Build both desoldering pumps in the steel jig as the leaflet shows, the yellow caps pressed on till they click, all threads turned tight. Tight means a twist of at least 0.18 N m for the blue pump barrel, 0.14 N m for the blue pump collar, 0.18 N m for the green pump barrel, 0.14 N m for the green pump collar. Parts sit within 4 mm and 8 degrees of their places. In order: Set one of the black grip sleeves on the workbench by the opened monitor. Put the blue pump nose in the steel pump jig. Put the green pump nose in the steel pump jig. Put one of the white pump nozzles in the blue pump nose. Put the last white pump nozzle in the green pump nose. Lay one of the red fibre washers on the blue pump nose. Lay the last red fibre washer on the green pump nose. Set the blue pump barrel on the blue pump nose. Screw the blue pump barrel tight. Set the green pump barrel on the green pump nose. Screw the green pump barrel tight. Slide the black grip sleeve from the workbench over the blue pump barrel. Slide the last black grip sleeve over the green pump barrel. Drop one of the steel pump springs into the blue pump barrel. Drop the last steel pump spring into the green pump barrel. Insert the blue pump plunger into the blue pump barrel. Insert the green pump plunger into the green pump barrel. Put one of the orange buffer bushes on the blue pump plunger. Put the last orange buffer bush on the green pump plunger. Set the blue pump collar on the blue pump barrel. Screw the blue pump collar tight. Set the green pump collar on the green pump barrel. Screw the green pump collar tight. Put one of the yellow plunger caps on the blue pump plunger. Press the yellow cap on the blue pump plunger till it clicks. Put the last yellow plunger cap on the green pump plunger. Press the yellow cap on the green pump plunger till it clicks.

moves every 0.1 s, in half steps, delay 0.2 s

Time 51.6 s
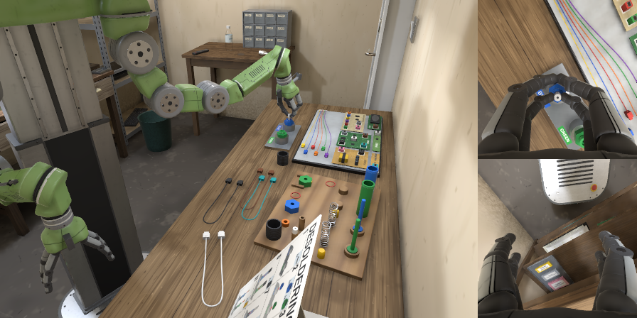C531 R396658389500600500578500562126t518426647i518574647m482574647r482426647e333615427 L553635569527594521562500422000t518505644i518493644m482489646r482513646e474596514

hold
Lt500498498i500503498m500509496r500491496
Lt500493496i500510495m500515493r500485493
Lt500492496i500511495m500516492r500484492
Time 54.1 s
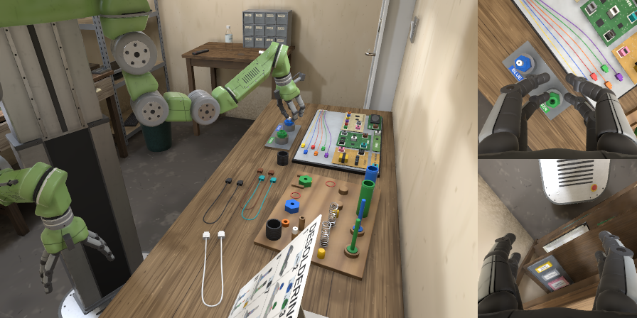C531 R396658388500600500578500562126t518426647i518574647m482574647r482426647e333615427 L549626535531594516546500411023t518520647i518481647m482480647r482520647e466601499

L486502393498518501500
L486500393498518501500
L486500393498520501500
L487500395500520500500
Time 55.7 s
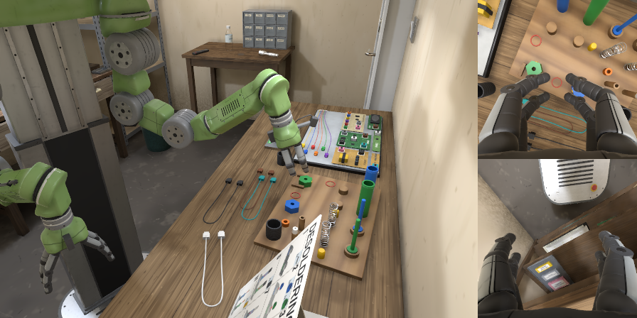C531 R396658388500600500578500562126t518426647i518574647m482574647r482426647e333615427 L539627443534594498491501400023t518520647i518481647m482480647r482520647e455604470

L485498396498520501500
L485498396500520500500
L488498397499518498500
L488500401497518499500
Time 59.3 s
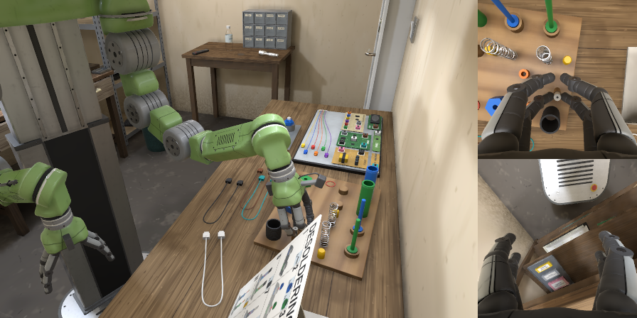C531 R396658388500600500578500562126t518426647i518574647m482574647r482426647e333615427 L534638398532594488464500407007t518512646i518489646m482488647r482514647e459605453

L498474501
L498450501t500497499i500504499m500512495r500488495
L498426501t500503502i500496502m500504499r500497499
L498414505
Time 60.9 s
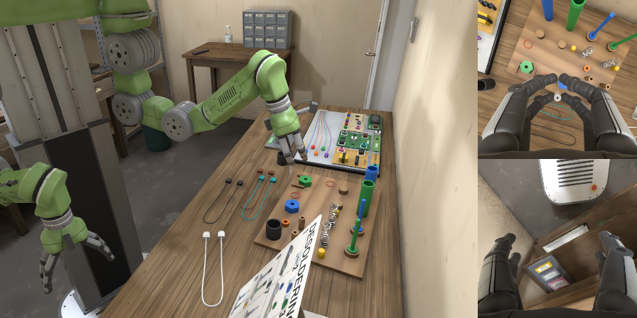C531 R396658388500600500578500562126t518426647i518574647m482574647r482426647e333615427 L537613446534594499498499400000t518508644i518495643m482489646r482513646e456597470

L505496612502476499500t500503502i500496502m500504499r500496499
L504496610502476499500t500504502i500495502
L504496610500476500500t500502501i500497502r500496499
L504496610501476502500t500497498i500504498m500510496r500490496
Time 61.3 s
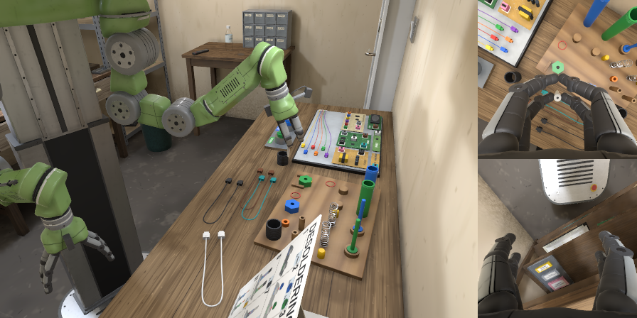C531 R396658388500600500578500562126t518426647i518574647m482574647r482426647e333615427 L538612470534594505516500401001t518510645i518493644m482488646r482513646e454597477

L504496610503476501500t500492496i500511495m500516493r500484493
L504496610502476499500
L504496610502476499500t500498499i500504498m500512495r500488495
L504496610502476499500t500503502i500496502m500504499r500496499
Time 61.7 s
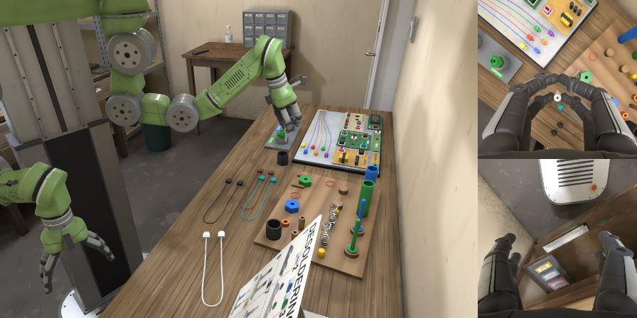C531 R396658388500600500578500562126t518426647i518574647m482574647r482426647e333615427 L540612497532594511535499406000t518507644i518495643m482489646r482513646e456596484

L504496610502476499500t500504502i500495502
L506496609502478499500t500502501i500497501m500504498
L506496609502478499500t500497498i500504498m500510495r500490496
L503498604502478499500t500492496i500511495m500516492r500484493
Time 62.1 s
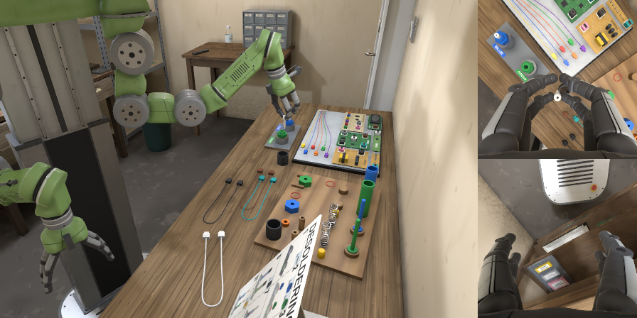C531 R396658388500600500578500562126t518426647i518574647m482574647r482426647e333615427 L541611518530594516549500413003t518511646i518492645m482488647r482513647e460595491

L501502593502480499500m500516493e524498535
L502520570500484500500t500497499i500504498m500512495r500488495e517512527
L501544543500490500500t500503502i500496502m500504499r500496499
L499554519502496499500i500495502
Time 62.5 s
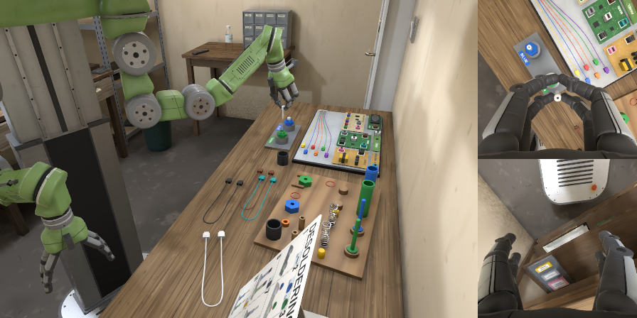C531 R396658389500600500578500562126t518426647i518574647m482574647r482426647e333616427 L542613538527594520561500421000t518508644i518495643m482489646r482513646e465595499

L498550505t500502501i500497502
L497536499t500497499i500504498m500510496r500490496
L496516497t500493497i500511495m500516493r500484493
Lt500493497
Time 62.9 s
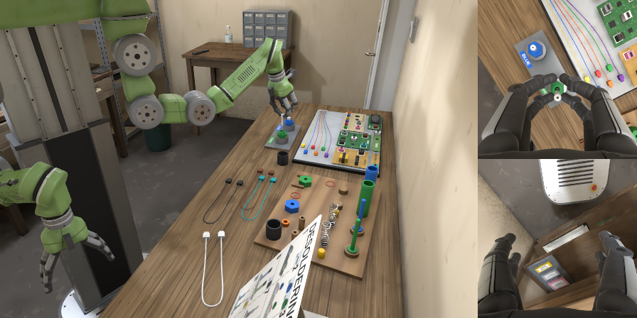C531 R396658388500600500578500562126t518426647i518574647m482574647r482426647e333616427 L542624541527594521562500422001t518509645i518492645m482488646r482513647e463601499

L499498498t500497498i500504498m500512495r500488495
Lt500503501i500496502m500504499r500496499
L500502500t500504501i500495502
L498508501t500502501i500497501
L498512501t500497499i500504498m500510496r500490496
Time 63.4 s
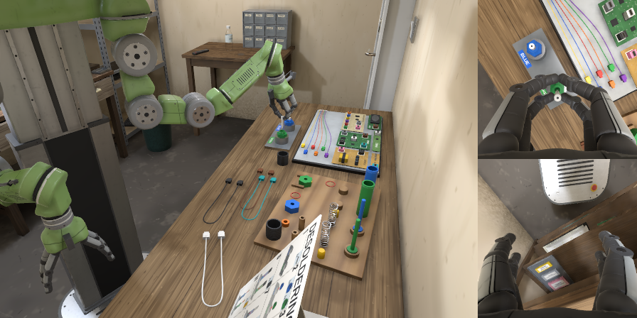C531 R396658389500600500578500562126t518426647i518574647m482574647r482426647e333616427 L542624541527594521562500422000t518509645i518494644m482489647r482513647e463601499

L498512501t500492497i500511495m500516493r500484493
L497510499m500516492
L497512499t500497499i500504498m500512495r500488495
L497520499t500503501i500496502m500504499r500496499
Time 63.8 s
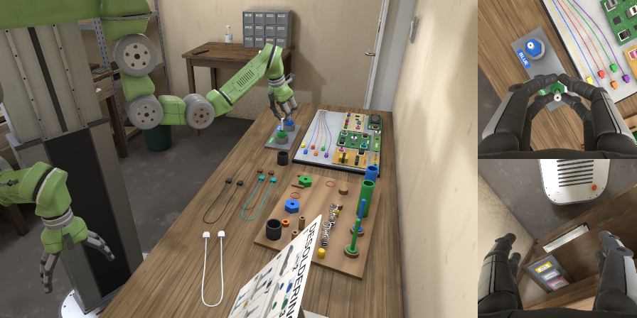C531 R396658389500600500578500562126t518426647i518574647m482574647r482426647e333616427 L542627541527594521562500422000t518507644i518495643m482489646r482513646e463603499

L497530499t500504501i500495502
L497532499t500502500i500497501m500504498
L497524499t500497499i500504498m500510496r500490496
L497512499t500492497i500511495m500516493r500484493
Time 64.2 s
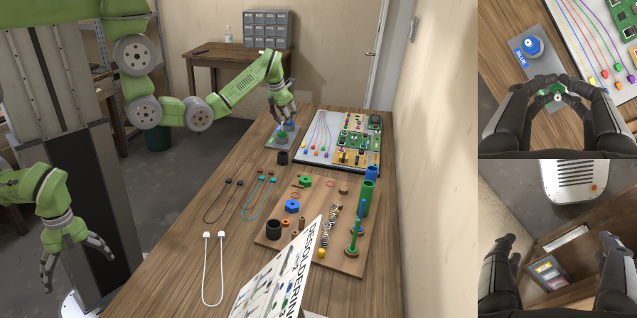C531 R396658388500600500578500562126t518426647i518574647m482574647r482426647e333616427 L542634541527594521562500422003t518511645i518492645m482488647r482514647e461606499

L497508499t500493497m500516492
L497504499r500484493
Lt500501500i500498500m500506497r500493497
Lt500504501i500495502m500503499r500496499
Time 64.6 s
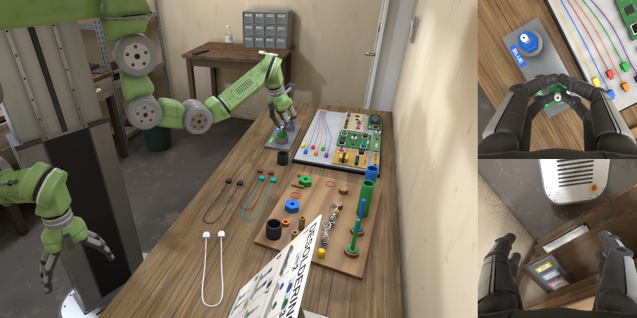C531 R396658388500600500578500562126t518426647i518574647m482574647r482426647e333616427 L542636541527594521562500422000t518507644i518495643m482490646r482513646e461607498

L500498500
Lt500501500i500499500m500507497r500493497
Lt500494498i500508497m500513495r500487495
Lt500492497i500511495m500516493r500484493
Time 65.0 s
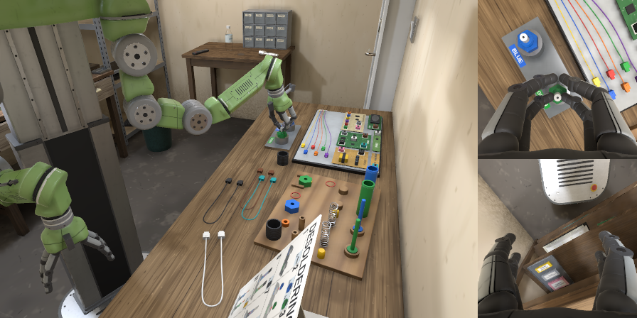C531 R396658388500600500578500562126t518426647i518574647m482574647r482426647e333616427 L542636541527594521562500422003t518511645i518491645m482488646r482514647e461607498

Lm500516493r500484493
L496498497t500498499i500504498m500512495r500488495
Lt500504502i500495502m500504499r500496499
hold
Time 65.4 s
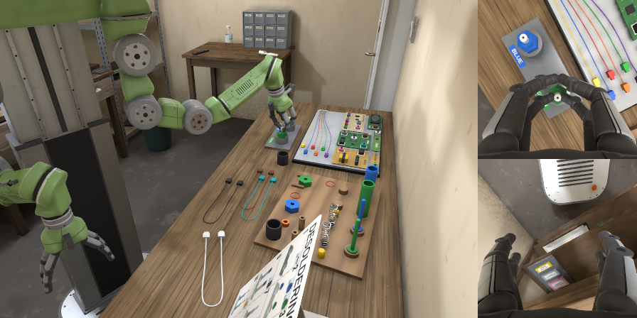C531 R396658388500600500578500562126t518426647i518574647m482574647r482426647e333616427 L542636541527594521562500422000t518507644i518495643m482489646r482513646e461607498

Lt500503501
Lt500497498i500504498m500510496r500490496
Lt500494497i500508496m500513494r500487494
Lt500498499i500503498m500508496r500492496
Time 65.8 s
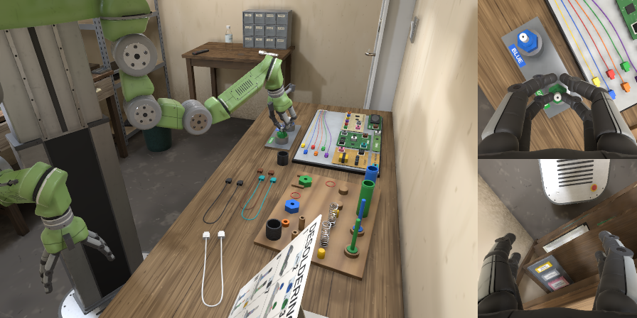C531 R396658388500600500578500562126t518426647i518574647m482574647r482426647e333616427 L542636541527594521562500422003t518510645i518492645m482489647r482513647e461607498

Lt500507502i500492502m500498499r500501499
Lt500512502i500486503m500492500r500506500
Li500487503m500491501r500507501
Lt500506501m500492501r500506501
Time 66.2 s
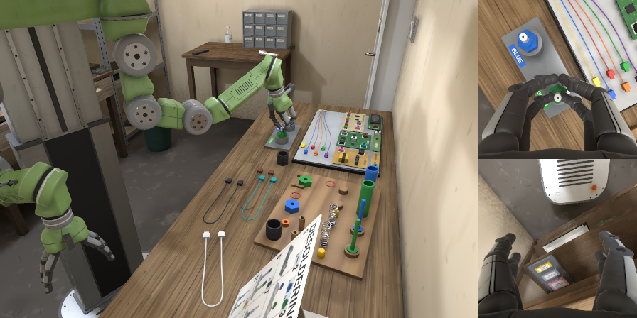C531 R396658388500600500578500562126t518426647i518574647m482574647r482426647e333616427 L542636541527594521562500422005t518512645i518491644m482487646r482514646e461607498

Lm500497501
Lm500499500r500501500
hold
hold
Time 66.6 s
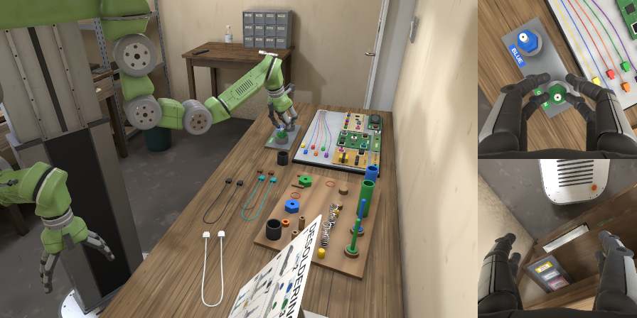C531 R396658388500600500578500562126t518426647i518574647m482574647r482426647e333616427 L542636541527594521562500422024t518520647i518481646m482480647r482520647e461607498

L497476495i500499500
L498456488
L498452471502504499500
L499462448502506499500
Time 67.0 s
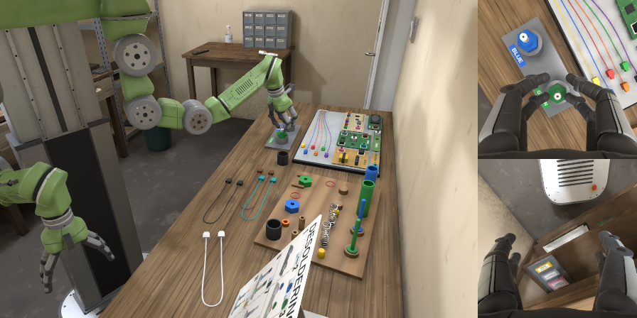C531 R396658389500600500578500562126t518426647i518574647m482574647r482426647e333616427 L542633540527594521562500422024t518520647i518480646m482480647r482520647e461605498

L498480423502510499500
L498500405501514497500
L498508398501514497500
L499510395501514497500
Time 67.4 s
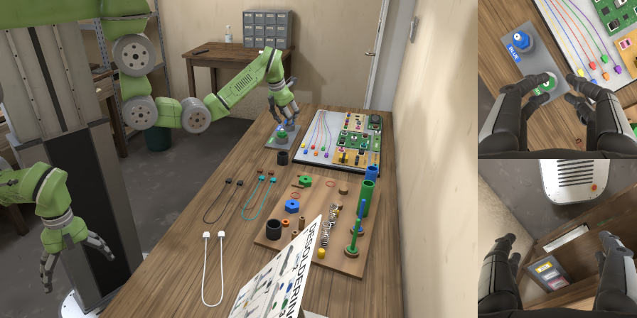C531 R396658388500600500578500562126t518426647i518574647m482574647r482426647e333616427 L542627524530593521556500417025t518520647i518480646m482480647r482520647e458605492

L500510393499516498500
L498510394499516498500
L499510395501514497500
L499512395501514497500
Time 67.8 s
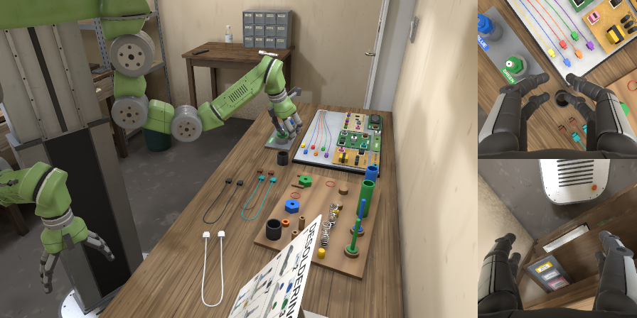C531 R396658388500600500578500562126t518426647i518574647m482574647r482426647e333616427 L542629504533593518548500412025t518520647i518480646m482480647r482520647e454608485

L499512395499516498500
L499512395499516498500
L499512395501514497500
L499512395501514497500
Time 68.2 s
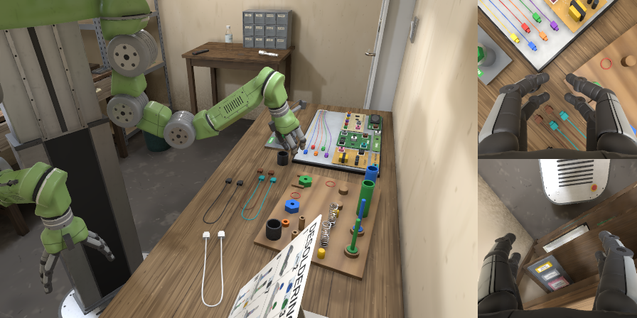C531 R396658388500600500578500562126t518426647i518574647m482574647r482426647e333616427 L543632481536592515538500407025t518520647i518480646m482480647r482520647e452610479

L499512400498514497500
L499512407498514497500
L497510429499512498500
L498506451499508498500
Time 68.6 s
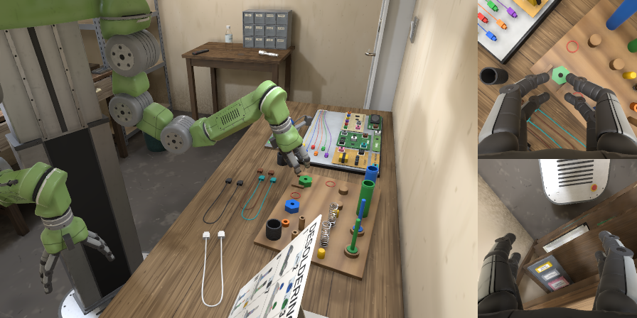C531 R396658388500600500578500562126t518426647i518574647m482574647r482426647e333616427 L543636457540591512527500404025t518520647i518480646m482480647r482520647e452612473

L498502476
hold
hold
hold
